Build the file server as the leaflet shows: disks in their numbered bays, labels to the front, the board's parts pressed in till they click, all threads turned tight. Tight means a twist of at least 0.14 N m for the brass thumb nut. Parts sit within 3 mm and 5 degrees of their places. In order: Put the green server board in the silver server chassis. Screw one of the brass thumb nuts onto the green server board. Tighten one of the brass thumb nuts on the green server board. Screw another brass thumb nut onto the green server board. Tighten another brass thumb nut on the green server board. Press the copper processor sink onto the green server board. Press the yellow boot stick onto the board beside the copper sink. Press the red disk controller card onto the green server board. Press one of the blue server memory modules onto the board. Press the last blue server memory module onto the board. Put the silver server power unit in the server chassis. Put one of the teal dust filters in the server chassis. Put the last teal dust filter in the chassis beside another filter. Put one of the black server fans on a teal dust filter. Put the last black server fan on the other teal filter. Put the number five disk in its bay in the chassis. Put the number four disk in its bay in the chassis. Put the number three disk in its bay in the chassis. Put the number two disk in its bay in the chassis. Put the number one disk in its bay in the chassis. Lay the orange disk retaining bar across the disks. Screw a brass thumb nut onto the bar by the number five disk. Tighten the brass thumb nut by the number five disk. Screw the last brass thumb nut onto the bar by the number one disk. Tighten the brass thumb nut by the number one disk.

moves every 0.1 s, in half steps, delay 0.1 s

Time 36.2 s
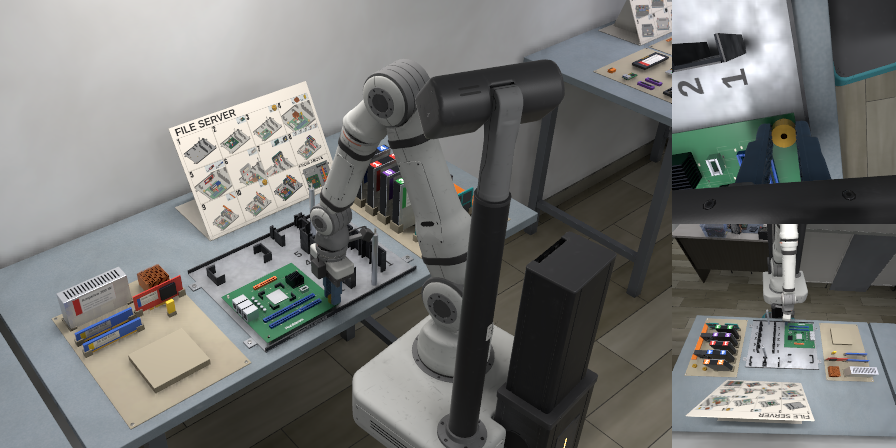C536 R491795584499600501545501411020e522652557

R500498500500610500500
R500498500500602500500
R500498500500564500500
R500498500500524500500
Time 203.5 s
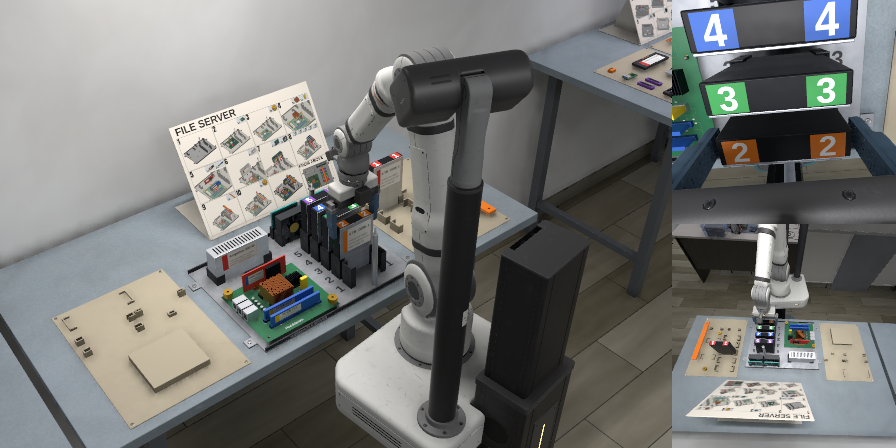C536 R504769618500600500579500562110e534646558

R507450523
R516452547
R526472576
R531492592
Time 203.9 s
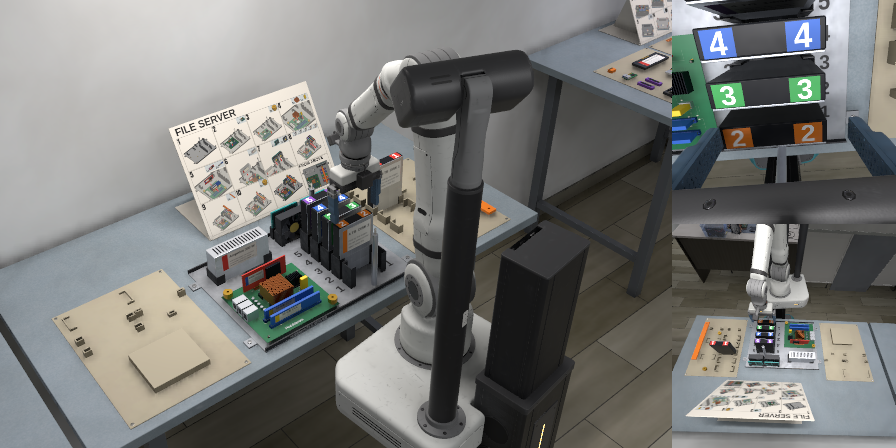C536 R506760623500600500579500562110e537645555

R532500596
R532500596
R534500597
R534502597
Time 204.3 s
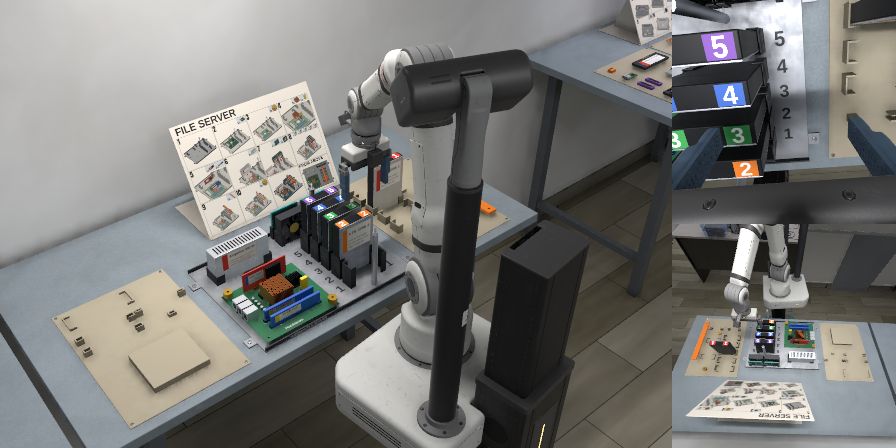C536 R513759643500600499579500562110e535649569

R534502597
R532500596
R531500594
R530500589503500499500
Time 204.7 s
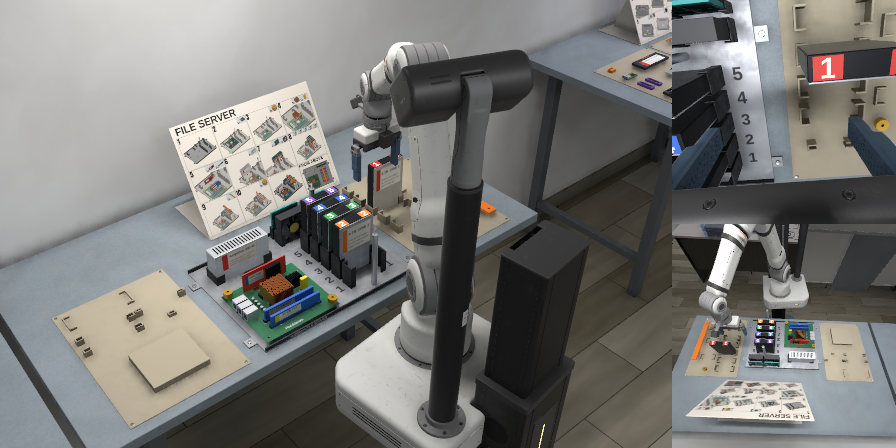C536 R521759664500600499579500562110e535655584

R525500573
R518500554502500501500
R512500533
R508500520
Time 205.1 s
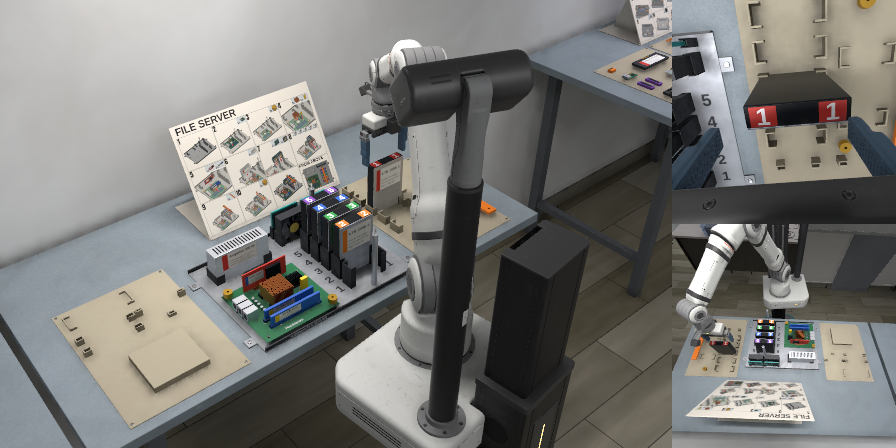C536 R526759680500600500579500562110e537662596

hold
R499500502
hold
hold
R500512500
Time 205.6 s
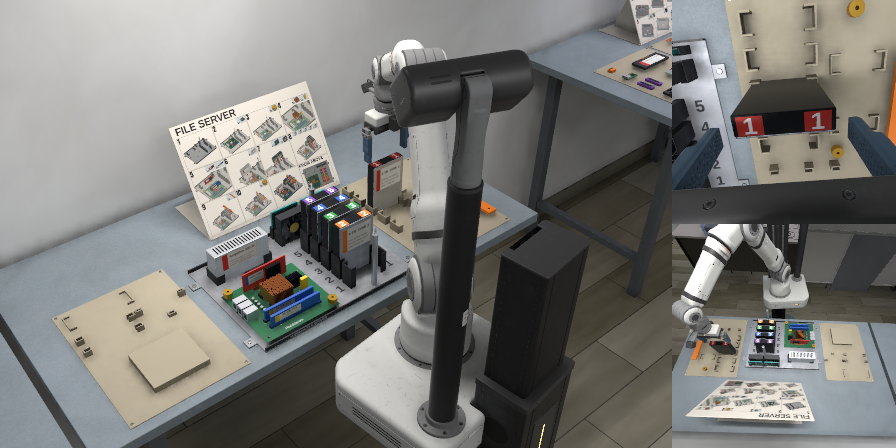C536 R527759683500600500579500562110e537663598

R500526500
R500536500
R500536500
R501530498
